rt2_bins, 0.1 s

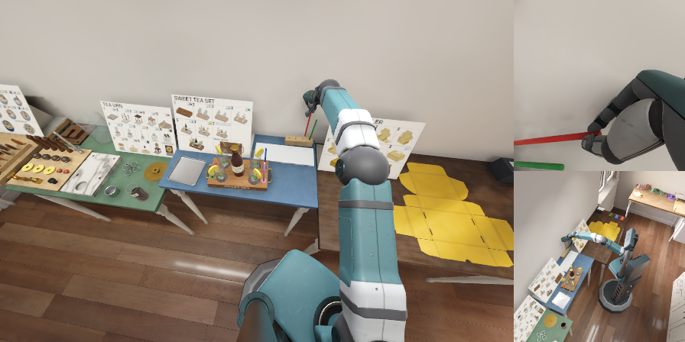R 677 523 248, 41 -11 -91, 37 93 5, 0, tips 15 37 124, 16 55 126, 7 45 64. Base. Head 44 57. Camera -10 222 792, 38 38 -84, 70 -71 0

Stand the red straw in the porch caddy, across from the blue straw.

0 119 133 140 128 128 131 254 128 128 128 128 128 128 128 128 128 128 128 128 128 128
